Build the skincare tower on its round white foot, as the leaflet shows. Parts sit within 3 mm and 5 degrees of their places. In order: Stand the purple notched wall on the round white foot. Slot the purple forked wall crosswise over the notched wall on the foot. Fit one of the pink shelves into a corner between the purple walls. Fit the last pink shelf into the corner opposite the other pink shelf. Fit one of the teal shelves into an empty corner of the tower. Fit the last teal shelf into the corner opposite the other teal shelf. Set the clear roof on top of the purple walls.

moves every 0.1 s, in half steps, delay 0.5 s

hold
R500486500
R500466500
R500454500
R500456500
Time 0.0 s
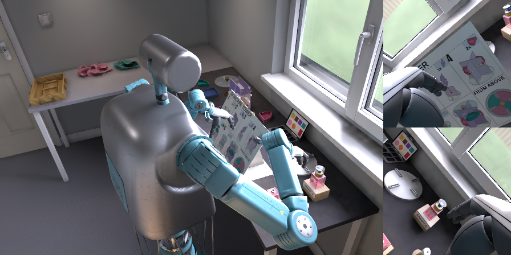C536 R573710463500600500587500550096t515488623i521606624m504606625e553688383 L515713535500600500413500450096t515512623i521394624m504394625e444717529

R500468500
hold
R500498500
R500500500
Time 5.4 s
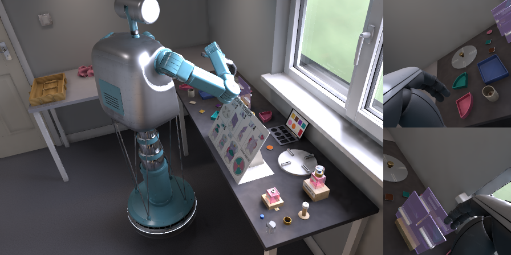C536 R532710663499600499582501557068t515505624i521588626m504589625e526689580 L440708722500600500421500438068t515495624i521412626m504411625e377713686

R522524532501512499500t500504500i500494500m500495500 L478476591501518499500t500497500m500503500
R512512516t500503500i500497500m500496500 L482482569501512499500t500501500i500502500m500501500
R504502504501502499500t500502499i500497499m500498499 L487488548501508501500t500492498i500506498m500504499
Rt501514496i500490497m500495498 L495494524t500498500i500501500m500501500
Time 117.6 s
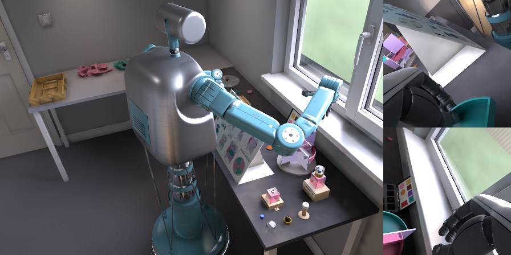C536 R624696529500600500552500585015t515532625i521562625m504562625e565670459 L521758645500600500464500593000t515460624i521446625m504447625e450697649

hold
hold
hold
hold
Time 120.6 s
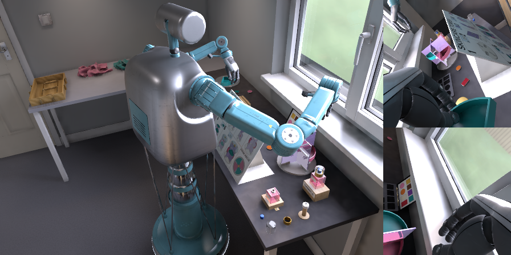C536 R623696527500600500553500585015t515532625i521562625m504562625e565670458 L538712649501600501445500583000t516460624i521447625m505447625e461682657

L501500498 B499500436
B499500431
B499499427
B499499423
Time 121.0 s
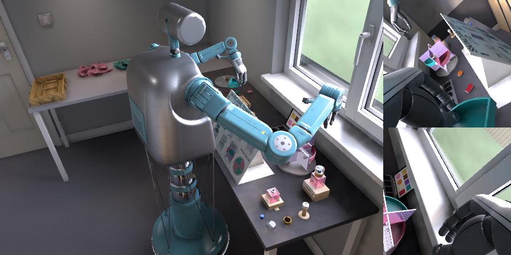C536 R621696510500600500562500579015t515532625i521562625m504562625e555670447 L549712640501600501454499589000t516460624i521447625m505447625e474682657

B499499421
B499500421
B499500421
B499500421
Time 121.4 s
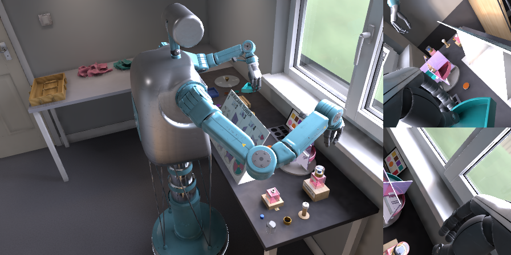C536 R612696479500600500576500565015t515532625i521562625m504562625e535670430 L567712621501600501472499596000t516460624i521447625m505447625e496682652

B499499423
B499499427
B500499432
B500500437
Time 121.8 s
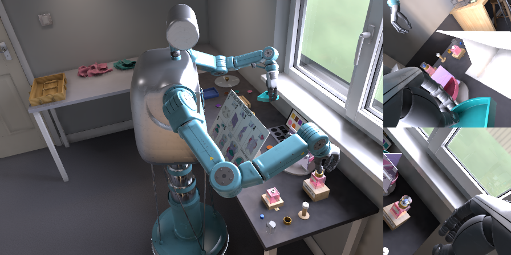C536 R593696444500600500589500545015t515532625i521562625m504562625e507670415 L583712592501600501496499600000t516460624i521447625m505447625e522682639

B499500442
B499500449
B499499457
Li499506498m500506497 B500499465
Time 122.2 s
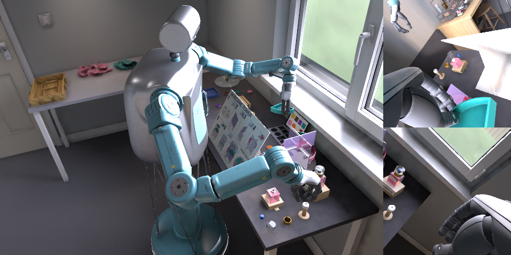C536 R567696415500600500597500523015t515532625i521562625m504562625e476670407 L592712561501600500520499598000t516460624i521447625m505447625e544682622

B500500474
B500500483
B500500492
hold
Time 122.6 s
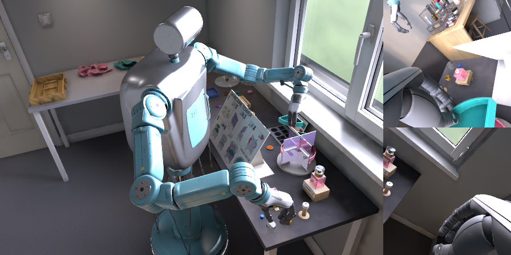C536 R543696398500600500600500505015t515532625i521562625m504562625e452670406 L594712537501600500537499593000t516460624i521447625m505447625e557682605

hold
hold
hold
L506510495500496500500
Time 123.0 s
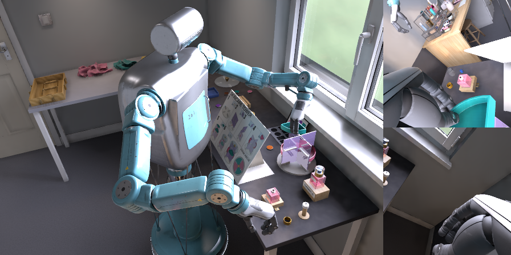C536 R530696391500600500600500496015t515532625i521562625m504562625e441670407 L594712525501600500545499589000t516460624i521446625m505448625e562682596

L511522487500494500500
L516532483500492500500
L518536479499488498500
L516530483499490498500
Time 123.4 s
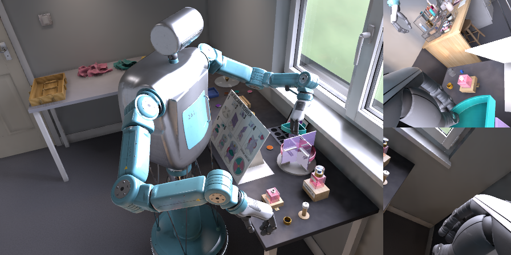C536 R530696391500600500600500496015t515532625i521562625m504562625e440670407 L594712525501600500545499589000t516460624i521446625m505448625e563682596

L511522487500492500500
L508510494
hold
L500500500
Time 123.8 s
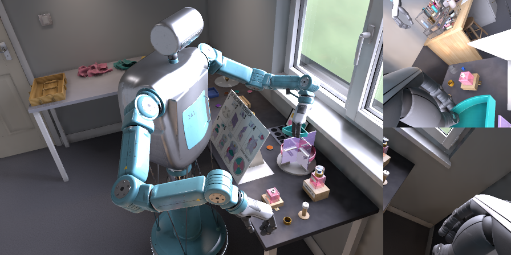C536 R530696391500600500600500496015t515532625i521562625m504562625e440670407 L596716523501600500541500591000t516460624i521446625m505448625e562683594

hold
L500504500502502499500
L500518500501508502500
L500536500499512503500
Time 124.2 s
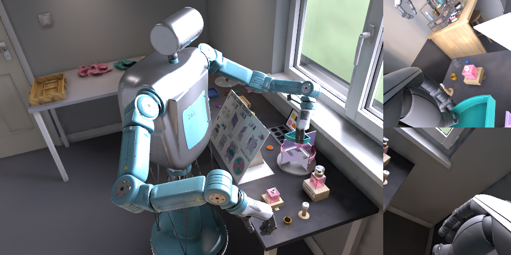C536 R530696391500600500600500496015t515532625i521562625m504562625e440670407 L598721520501600500536500593000t516460624i521446625m505448625e562685592

L501552502499510503500
L501560502501508502500
L503552501
L503540501
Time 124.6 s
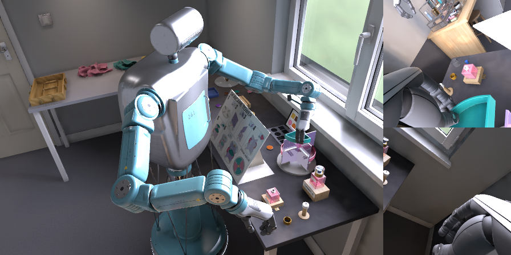C536 R530696391500600500600500496015t515532625i521562625m504562625e440670407 L598721520502600500537499593000t516460624i521446625m505448625e562685592

L500522500
hold
L500500500
hold
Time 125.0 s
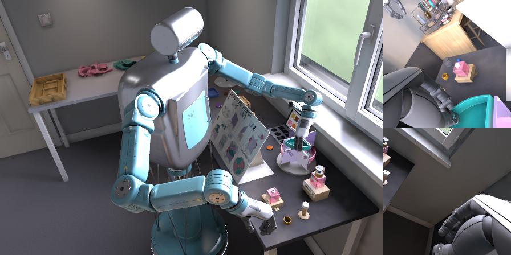C536 R530696391500600500600500496015t515532625i521562625m504562625e440670407 L598733520499600500544500590000t516460624i521446625m505448625e561686588

hold
L502504504
L505506509499498503500
L506508511
L505508509
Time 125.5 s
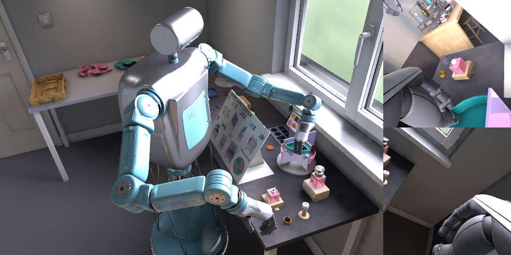C536 R530696391500600500600500496015t515532625i521562625m504562625e440670407 L599737520500600500544500590000t516460624i521446625m505448625e560688587

L503510505498500501500
L501512502
L500514500t501490497i499507497m500505497
L500514500
hold
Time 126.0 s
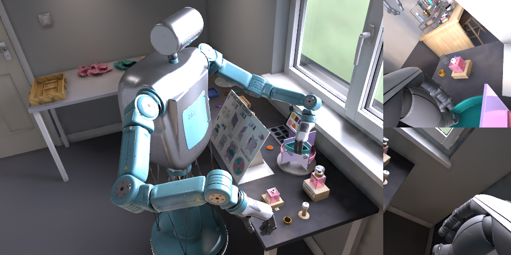C536 R530696391500600500600500496015t515532625i521562625m504562625e440670407 L599738522499600500543501590000t516460624i521446625m505448625e560688587

L500502500
hold
hold
Lt500495499i500504499m500502499
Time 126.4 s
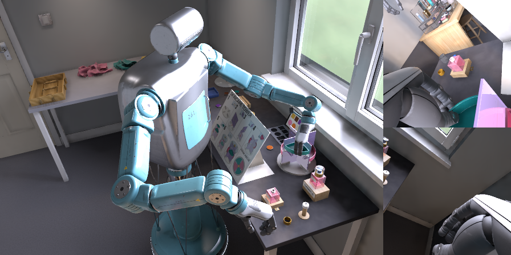C536 R530696391500600500600500496015t515532625i521562625m504562625e440670407 L600740522498600499543502590000t516460624i521446625m505447625e560688587

Lt500499500i500499500m500500501
Lt500501500m500499500
Lt500502500i500498500m500498500
Lt500502500i500498500m500498499
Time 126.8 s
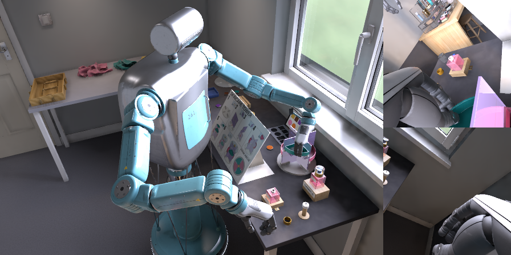C536 R530696391500600500600500496015t515532625i521562625m504562625e440670407 L600741522498600499543502590000t516460624i520446625m504448625e559689587

Lt500503500i500497500m500497500
Lt500506500i500495500m500493500
Li500495500
Lm500495500
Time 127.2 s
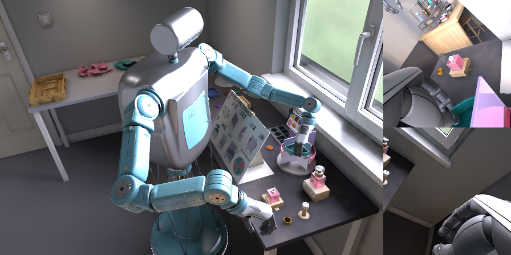C536 R530696391500600500600500496015t515532625i521562625m504562625e440670407 L600741522498600499543502590001t516461624i520444625m504446626e559688587

Lt500502500
Li501499500
hold
L500492500
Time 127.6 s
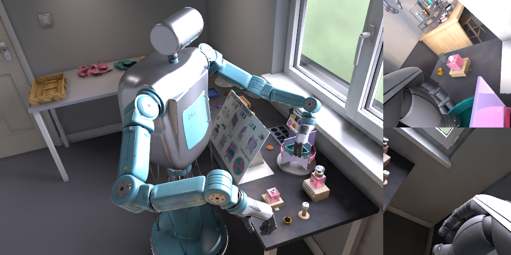C536 R530696391500600500600500496015t515532625i521562625m504562625e440670407 L600741522498600499543502590009t515465624i520441625m504441625e559689587

L500476500
L500462500
L500456500
L499448498
L500438500
L500438500
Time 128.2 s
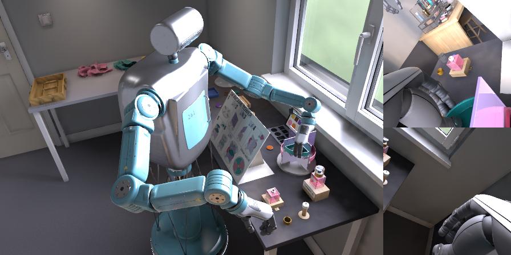C536 R530696391500600500600500496015t515532625i521562625m504562625e440670407 L600740522498600499543502590015t515468624i521438625m504438625e560688587

L500448500
L500468500
hold
L500498500
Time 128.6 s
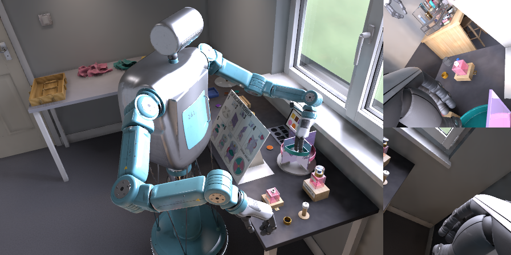C536 R530696391500600500600500496015t515532625i521562625m504562625e440670407 L599731522498600499543502590015t515468624i521438625m504438625e561686589

hold
hold
L505500502500490500500
L512500505500480500500
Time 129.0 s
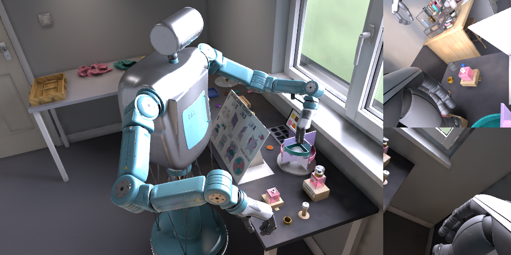C536 R530696391500600500600500496015t515532625i521562625m504562625e440670407 L600721522498600499543501590015t515468624i521438625m504438625e563683590

L519500510500468500500
L523500513502460499500
L524500512502458499500
L524500512499460498500
L519500510499468498500
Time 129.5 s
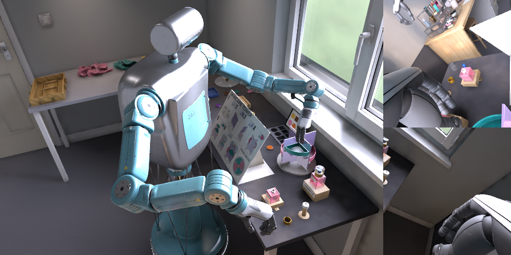C536 R530696391500600500600500496015t515532625i521562625m504562625e440670407 L600720522498600499540502591015t515468624i521438625m504438625e563683590

L513500507500478500500
L505500502500488500500
hold
L500500500
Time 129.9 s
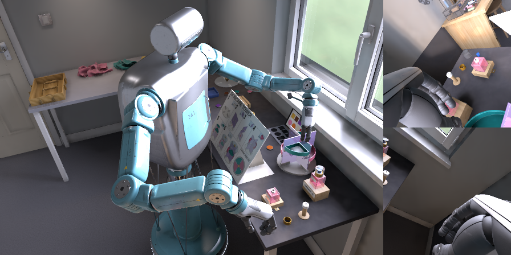C536 R530696391500600500600500496015t515532625i521562625m504562625e440670407 L604720524499600500515501599015t515468624i521438625m504438625e561685595

hold
hold
B498504504
B495511511
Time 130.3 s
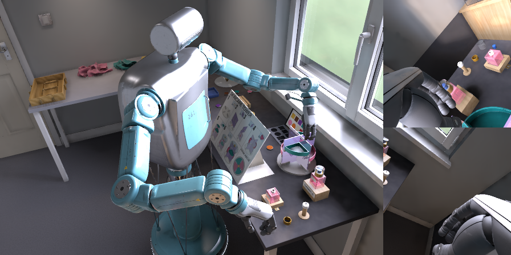C536 R530696391500600500600500496015t515532625i521562625m504562625e440670407 L607720526499600499497501600015t515468624i521438625m504438625e560686598

B492519518
B489527525
B485534532
B482539538
B479545543
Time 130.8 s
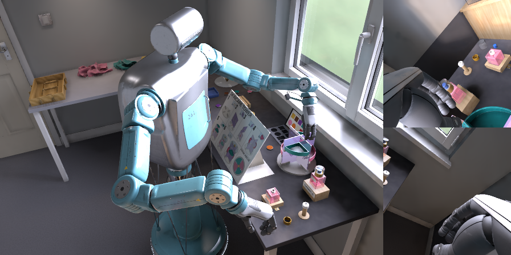C536 R530696391500600500600500496015t515532625i521562625m504562625e441670408 L607720527499600499496501600015t515468624i521438625m504438625e560686599

B477550548
B475554552
B473557556
B471560558
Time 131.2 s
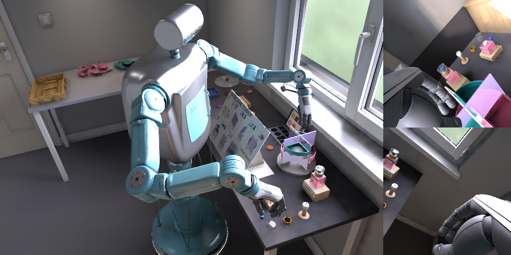C536 R542696409500600500600500504015t515532625i521562625m504562625e451670419 L609720550499600499489501599015t515468624i521438625m504438625e555686619

B470562560
B470562561
B471562560
B471560559
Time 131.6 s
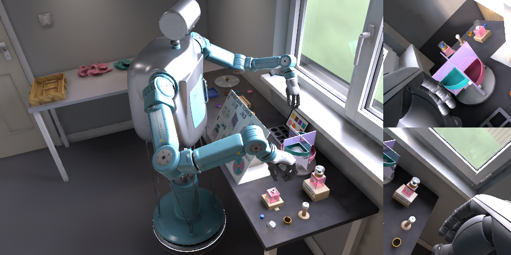C536 R560696447500600500598500518015t515532625i521562625m504562625e469670443 L606720596500600499475501597015t515468624i521438625m504438625e543686656

B472558557
B474555554
B476552550
B478547545
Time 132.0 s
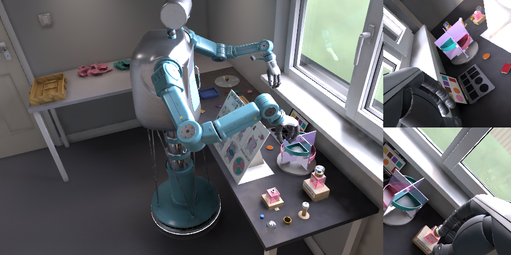C536 R575696497500600500593500536015t515532625i521562625m504562625e486670477 L592720652500600499457501590015t515468624i521438625m504438625e520686699

B481542540
B484536534
B487529528
B491521521
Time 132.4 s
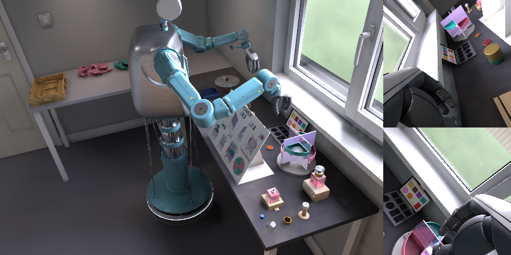C536 R580696547500600500586500552015t515532625i521562625m504562625e497670511 L570720703500600499442501581015t515468624i521438625m504438625e490686736

B494514514
B497507507
hold
hold
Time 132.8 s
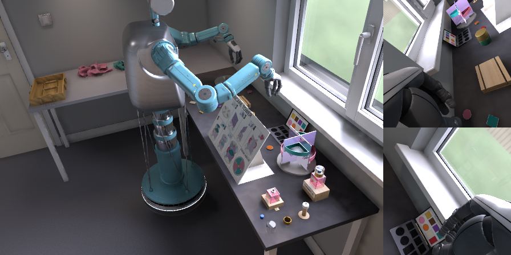C536 R578696583500600500578500562015t515532625i521562625m504562625e500670537 L549720736500600499432501573015t515468624i521438625m504438625e465686760

hold
hold
hold
hold
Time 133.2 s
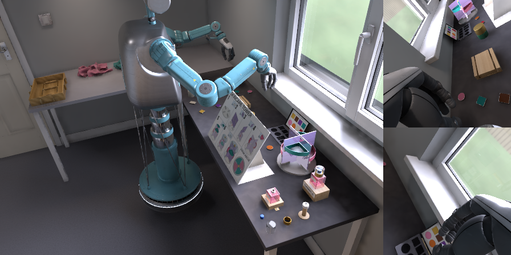C536 R577696596500600500575500566015t515532625i521562625m504562625e501670547 L540720748500600499429501570015t515468624i521438625m504438625e455686767

hold
L500516508500490500500t500504500i500496500m500496500
L499536516500478500500t500510500i500491500m500490500
L499560525500464500500t500514500i500486500m500486500
